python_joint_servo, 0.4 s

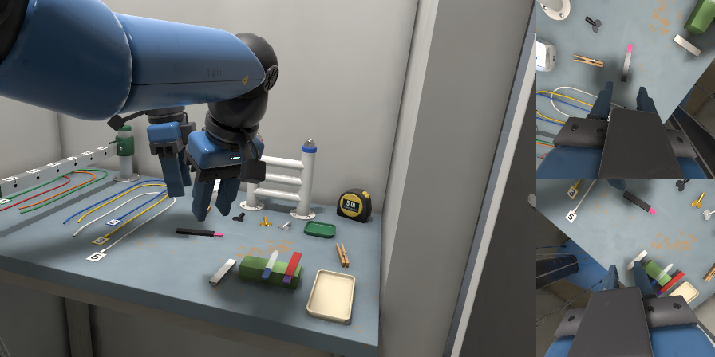R joints -33 9 80 18 -81 -66, 416 83 124, -4 34 -94, 99 13 0, 30. L joints 11 -7 95 7 -81 -43, 419 253 100, 15 -9 -98, -52 -85 0, 45. Torso joints 845. Camera 208 -433 359, 48 82 -32, 87 -49 7
right.servo_j([-0.575, 0.161, 1.391, 0.315, -1.406, -1.157])
right.gripper.move(0.030)
left.servo_j([0.187, -0.117, 1.663, 0.119, -1.415, -0.748])
left.gripper.move(0.045)
torso.move(0.845)

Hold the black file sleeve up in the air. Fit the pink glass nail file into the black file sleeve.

finish()
